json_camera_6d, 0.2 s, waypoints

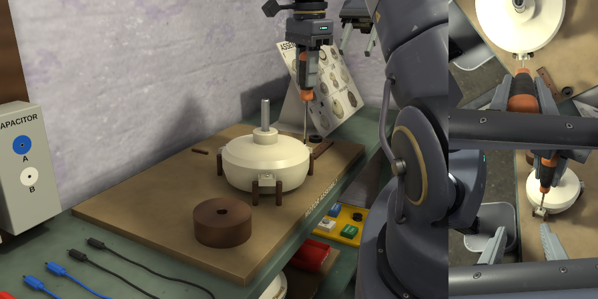R 292 -223 893, -37 89 -27, -83 -19 53, 46. L 171 -147 837, 3 93 37, -31 -34 89, 29. Base. Camera 405, -3 -93 -37
{"right": {"position": [0.292, -0.223, 0.893], "rotation": [-0.415, -0.424, -0.805, -0.830, -0.187, 0.526], "gripper": 0.046}, "left": {"position": [0.171, -0.147, 0.837], "rotation": [-0.949, 0.145, -0.282, -0.315, -0.340, 0.886], "gripper": 0.029}, "base": [0.000, 0.000, 0.000]}

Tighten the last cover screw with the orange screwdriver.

{"right": {"position": [0.291, -0.224, 0.893], "rotation": [-0.414, -0.424, -0.805, -0.830, -0.188, 0.525], "gripper": 0.046}, "left": {"position": [0.170, -0.145, 0.840], "rotation": [-0.984, -0.033, 0.176, 0.176, -0.366, 0.914], "gripper": 0.000}, "base": [0.000, 0.000, 0.000]}
